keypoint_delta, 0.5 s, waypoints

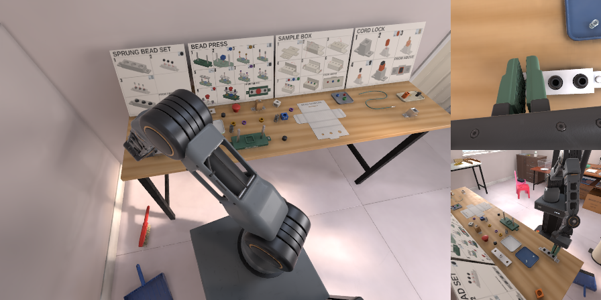R -309 635 490, -17 73 66, 97 -1 26, 6. Camera 703, 0 81 58, 100 0 0

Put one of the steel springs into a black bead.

R501506501504499501495499499
